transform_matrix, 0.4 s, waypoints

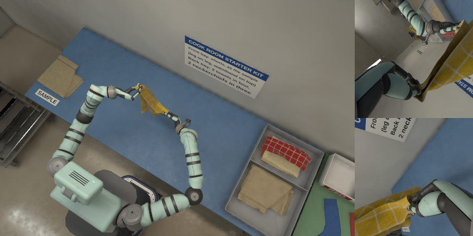R 592 -89 399, 1 98 18, 57 14 -81, 0, tips 13 42 103, 19 44 106, 3 37 104. L 581 34 611, 94 -32 -9, 32 95 0, 0, tips 13 -37 104, 19 -40 105, 4 -34 103. Base. Camera 203 -425 1707, 28 19 -94, 51 -86 -2
right matrix: 0.818 0.575 0.010 0.592 -0.109 0.139 0.984 -0.089 0.564 -0.806 0.177 0.399; gripper: 0.000; thumb: 0.013 0.042 0.103; index: 0.019 0.044 0.106; middle: 0.003 0.037 0.104
left matrix: -0.082 0.319 0.944 0.581 0.025 0.948 -0.318 0.034 -0.996 -0.002 -0.086 0.611; gripper: 0.000; thumb: 0.013 -0.037 0.104; index: 0.019 -0.040 0.105; middle: 0.004 -0.034 0.103
base: 0.000 0.000 0.000

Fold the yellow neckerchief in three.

right matrix: 0.825 0.566 0.011 0.593 -0.107 0.136 0.985 -0.089 0.555 -0.813 0.173 0.399; thumb: 0.018 0.070 0.084; index: 0.014 0.017 0.091; middle: 0.005 0.028 0.098
left matrix: -0.081 0.320 0.944 0.582 0.026 0.948 -0.319 0.034 -0.996 -0.001 -0.085 0.610; thumb: 0.018 -0.071 0.083; index: 0.014 -0.017 0.090; middle: 0.005 -0.026 0.097
base: 0.000 0.001 0.000
